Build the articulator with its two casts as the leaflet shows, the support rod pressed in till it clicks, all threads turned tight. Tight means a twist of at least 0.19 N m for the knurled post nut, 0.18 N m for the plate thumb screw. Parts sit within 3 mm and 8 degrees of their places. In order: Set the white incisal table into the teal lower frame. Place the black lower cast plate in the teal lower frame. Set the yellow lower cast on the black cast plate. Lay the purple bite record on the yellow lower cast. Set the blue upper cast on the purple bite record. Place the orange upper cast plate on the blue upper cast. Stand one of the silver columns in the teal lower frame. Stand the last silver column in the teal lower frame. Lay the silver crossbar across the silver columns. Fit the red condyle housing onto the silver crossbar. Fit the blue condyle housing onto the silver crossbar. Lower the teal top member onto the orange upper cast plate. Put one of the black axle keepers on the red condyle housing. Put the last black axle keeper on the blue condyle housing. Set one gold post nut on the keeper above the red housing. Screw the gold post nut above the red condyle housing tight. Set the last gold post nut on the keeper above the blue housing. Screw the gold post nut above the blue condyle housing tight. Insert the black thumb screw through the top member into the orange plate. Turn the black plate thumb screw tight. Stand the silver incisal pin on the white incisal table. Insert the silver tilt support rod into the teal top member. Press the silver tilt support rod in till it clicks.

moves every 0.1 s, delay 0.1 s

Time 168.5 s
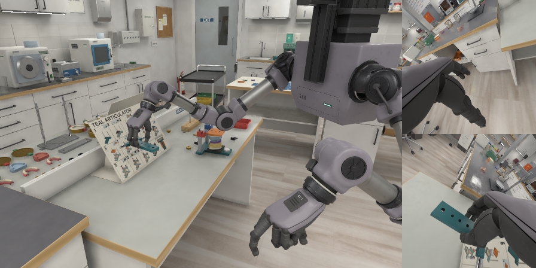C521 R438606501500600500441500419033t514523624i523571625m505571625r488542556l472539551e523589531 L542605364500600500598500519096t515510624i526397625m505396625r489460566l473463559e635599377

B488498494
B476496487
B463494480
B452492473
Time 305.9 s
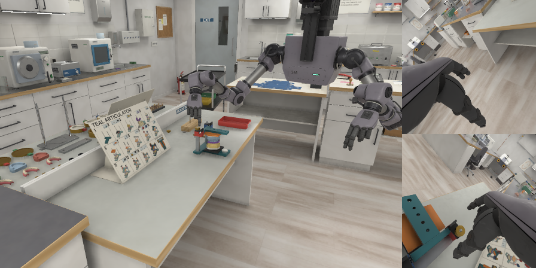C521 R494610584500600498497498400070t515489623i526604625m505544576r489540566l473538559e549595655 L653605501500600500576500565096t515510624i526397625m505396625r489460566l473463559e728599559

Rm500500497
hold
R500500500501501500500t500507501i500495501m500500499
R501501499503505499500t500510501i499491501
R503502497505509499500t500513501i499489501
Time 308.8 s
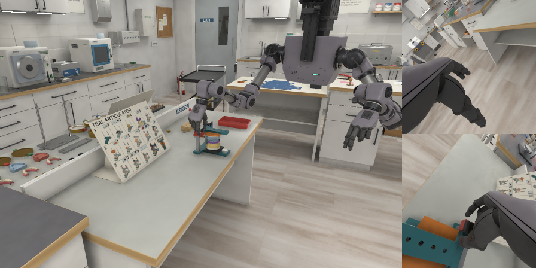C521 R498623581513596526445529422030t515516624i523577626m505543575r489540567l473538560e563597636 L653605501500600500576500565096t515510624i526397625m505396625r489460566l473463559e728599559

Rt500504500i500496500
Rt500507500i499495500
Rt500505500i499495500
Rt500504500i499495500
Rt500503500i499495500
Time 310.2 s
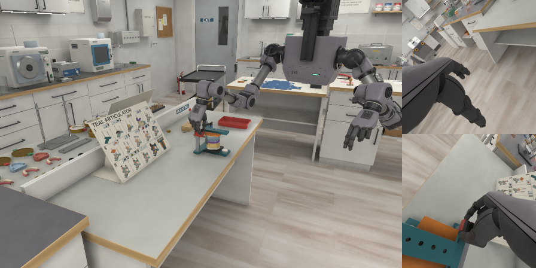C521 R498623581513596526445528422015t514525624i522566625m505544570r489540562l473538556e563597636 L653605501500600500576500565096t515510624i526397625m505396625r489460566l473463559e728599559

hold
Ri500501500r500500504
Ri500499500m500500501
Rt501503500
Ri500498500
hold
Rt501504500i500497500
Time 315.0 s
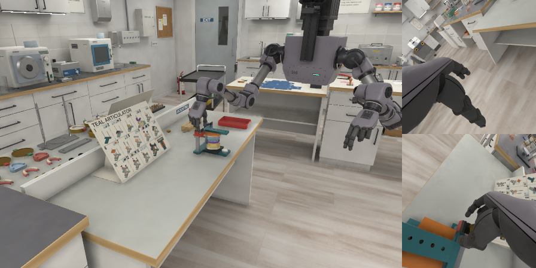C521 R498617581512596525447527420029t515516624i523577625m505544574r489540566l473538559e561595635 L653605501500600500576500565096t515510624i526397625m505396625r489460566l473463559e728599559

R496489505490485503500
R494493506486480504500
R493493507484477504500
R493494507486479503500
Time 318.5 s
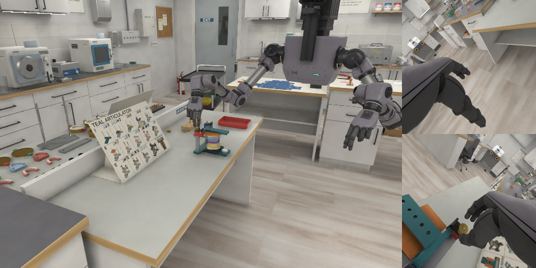C521 R494614584500600498485498401032t515523624i522569625m505572625r489540566l473538559e552598656 L653605501500600500576500565096t515510624i526397625m505396625r489460566l473463559e728599559

R500502500t500501500i500501500m500498500r500501500l500500501
R500502500t501506499i500498500m500497500r500500499l500500499
R500502500t500492502i500505501m500503502r500500502l500500501
R500503500
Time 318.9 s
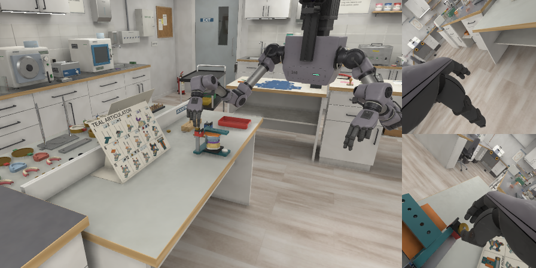C521 R494615584500600498485498401024t516529623i522567625m505569625r489540565l473538559e553598656 L653605501500600500576500565096t515510624i526397625m505396625r489460566l473463559e728599559

R500505500r500500501
R500508500
R500509500
R501509500
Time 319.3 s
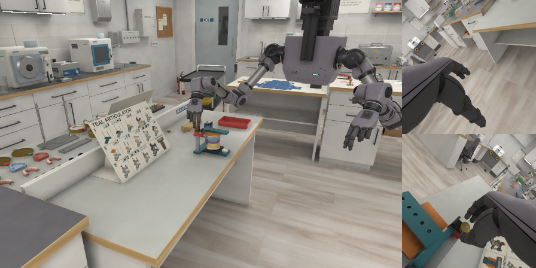C521 R494618584500600498485498401032t515523624i523570625m505570626r489540566l473538559e553599656 L653605501500600500576500565096t515510624i526397625m505396625r489460566l473463559e728599559

R500505500
R500502500
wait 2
Rt500502500i500498500m500498500
R500500500500501500500t500506500i500495500m500494500
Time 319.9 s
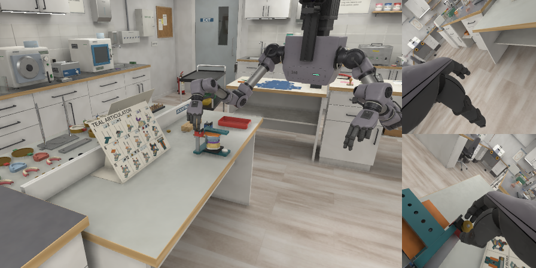C521 R494619584500600498485498401031t515524624i523570625m505570626r489540566l473538559e554600657 L653605501500600500576500565096t515510624i526397625m505396625r489460566l473463559e728599559

Rt500509500i499492500m500491500
Rt500505500i500495500m500494500
R500500500500501500500t500501500i499495500m500499499
R500500500500503500500t500507498i500496499m500495498r500500499
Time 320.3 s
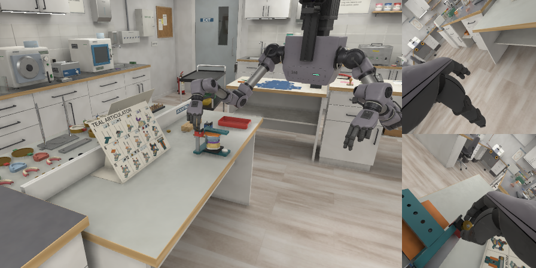C521 R494619584500600498484498401021t515528625i522564626m505565626r489540566l473538559e554600656 L653605501500600500576500565096t515510624i526397625m505396625r489460566l473463559e728599559

R500500500500513500500t502523492i499489496m500488494r500500497l500500498
R500500500500524500500t504534486i499484494m500482492
R500500500500532500500t504527489i499487495m500487494r500500497l500500497
R500500499500535500500t506528489i499487495m500486494r500500497
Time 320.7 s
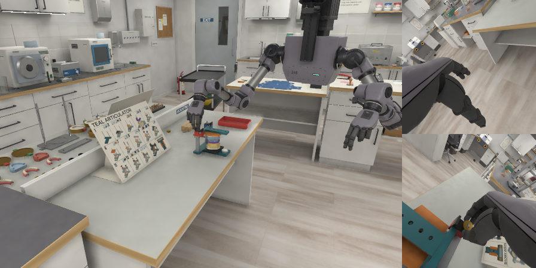C521 R494620584500600498455498411017t511531624i522563625m505564625r489540563l473538557e560604655 L653605501500600500576500565096t515510624i526397625m505396625r489460566l473463559e728599559

R499500499500534500500t509531487i499485495m500484493l500500498
R499499500501531501500t511535484i499484494m500482492r500500497l500500498
R499499501501519501500t511537482m500481491r500500497l500500498
Rt508535483m500479490l500500498
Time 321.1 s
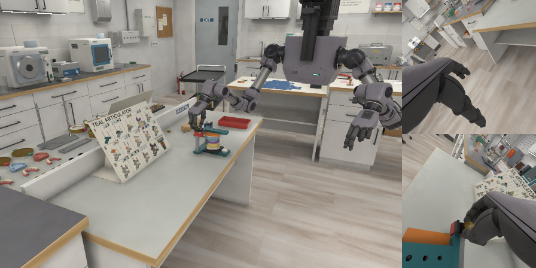C521 R494620584499600498424498436015t513532623i522560624m505565626r489540560l473538555e568606648 L653605501500600500576500565096t515510624i526397625m505396625r489460566l473463559e728599559

Rr500501497l500501498
hold
R499500501501502500500
R499500501501507500500t509534483r500501499l500501498
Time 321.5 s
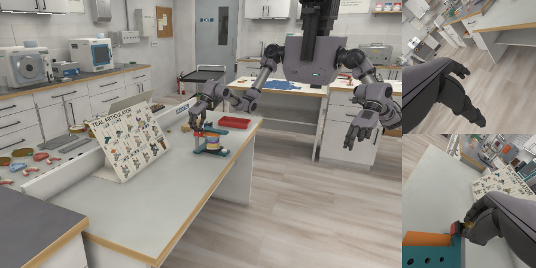C521 R494620584499600499423498437015t513532623i522560624m505566626r488541557l473539553e568606647 L653605501500600500576500565096t515510624i526397625m505396625r489460566l473463559e728599559

R499500501500511500500
R499500502500514500500
R498500502500514500500
R499500502501510500500t511534484m500476489r500501499l500501500
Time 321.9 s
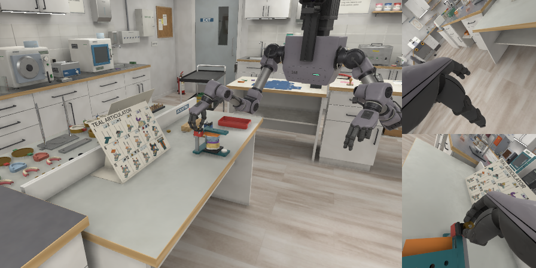C521 R494620583498600498413498451015t512533623i522559624m505566626r488542556l472539551e571606644 L653605501500600500576500565096t515510624i526397625m505396625r489460566l473463559e728599559

hold
hold
Rt506527486i499490496m500475488
R500500502t504525488
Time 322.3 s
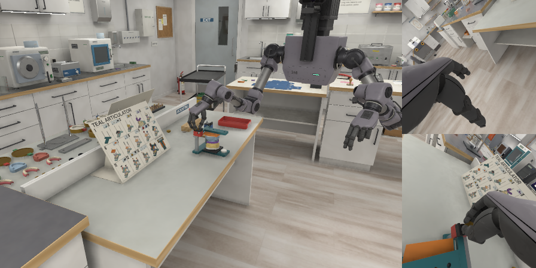C521 R493619584498600499411498454010t518537622i521558624m505567626r488543555l472540551e572606643 L653605501500600500576500565096t515510624i526397625m505396625r489460566l473463559e728599559

Rt502513495i500495498m500487495
Rt499500500i500499500m500500501
Rt500499500i500501500m500501500
hold
Rt500499500i500501500m500500499
Rt500498500m500500499
Rt500493501i500505500m500504500r500500501
Rt498486501i501510500m500505499r500498505l500498504
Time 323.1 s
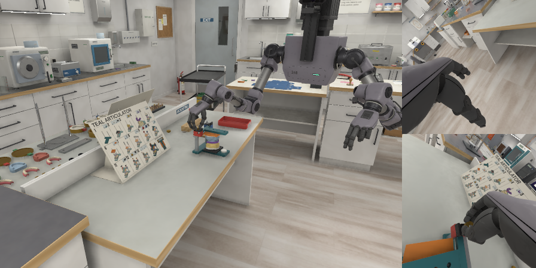C521 R493619584498600499411498455015t518536622i522562624m505571626r488543556l472540551e572606643 L653605501500600500576500565096t515510624i526397625m505396625r489460566l473463559e728599559

Rt497483502i501512501r500499505l501498505
Rt496481502i501507501m500500499r500499505l501498506
Rt496481503i500501501m500497500r500499505l500499505
Rt496481503r500499505
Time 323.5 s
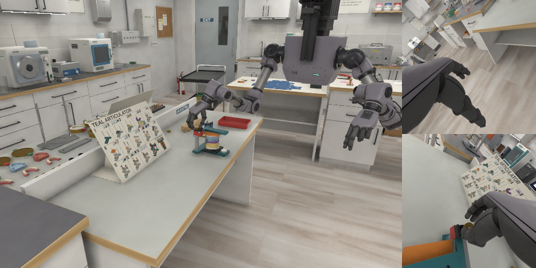C521 R493619584498600499411497455027t516530622i523571625m505572625r489541562l473538558e571606643 L653605501500600500576501565096t515510624i526397625m505396625r489460566l473463559e728599559

R502498501t497481503r500499504
R502490500
R500483500t501505500
R500482500t502511499
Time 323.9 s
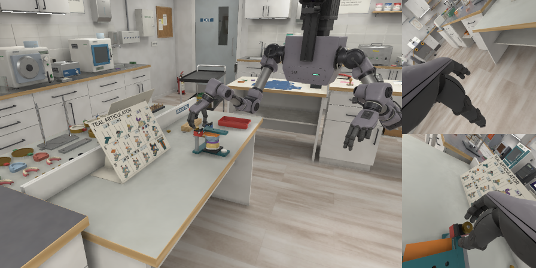C521 R493615584498600499411498454042t513513625i523570625m505570626r489540566l473538559e570605642 L653605501500600500576500565096t515510624i526397625m505396625r489460566l473463559e728599559

R500487500
hold
R500499500
Rt500501500
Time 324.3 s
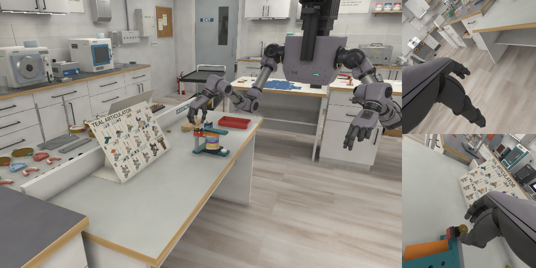C521 R493612584498600499411498454032t515523624i523570625m505570626r489540566l473538559e569604641 L653605501500600500576500565096t515510624i526397625m505396625r489460566l473463559e728599559

hold
R496502506500501500500t500496500i500505500m500504500
R490506516500504500500t500495500i501506500m500505500
R482511530500507500500
R474516543500510500500
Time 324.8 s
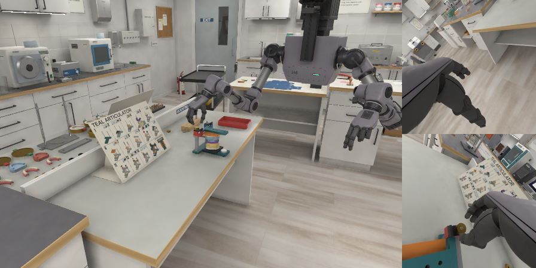C521 R489614590498600500409498459041t515519624i523575625m505575626r489540566l473538559e567605647 L653605501500600500576500565096t515510624i526397625m505396625r489460566l473463559e728599559

R465520557500512500500
R457525570500515500500
R451528581500518500500
R446531589500521500500
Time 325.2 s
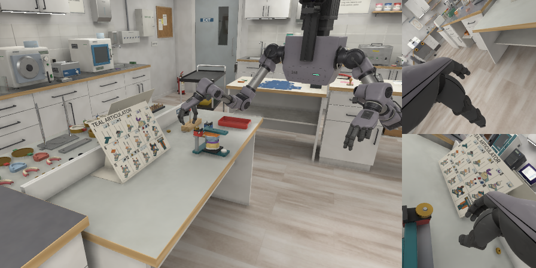C521 R475623614499600500403499476042t515518624i523576625m505575626r489540566l473538559e556604672 L653605501499600500576500565096t515510624i526397625m505396625r489460566l473463559e728599559

R444531591500521500500
R448529584500519501500
R457528571500516501500
R465530559500514501500
